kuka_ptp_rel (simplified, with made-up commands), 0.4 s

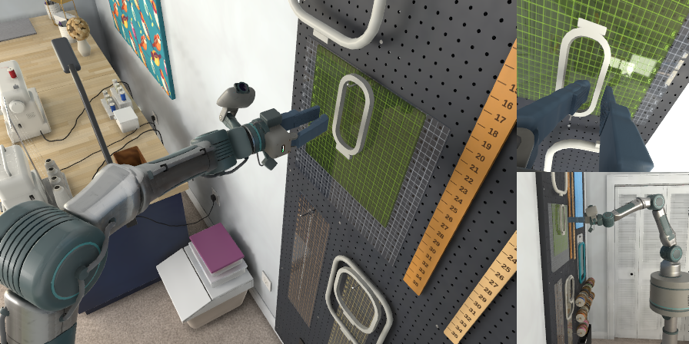R joints -77 19 94 57 -38 -50, 330 695 1628, 71 71 0, -71 71 0, 22. Torso joints 443. Camera 386 -44 2148, -18 70 -69, 97 25 1

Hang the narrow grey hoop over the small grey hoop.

PTP_REL {A1 1.56, A2 4.15, A3 -6.30, A4 0.76, A5 2.38, A6 -1.70}
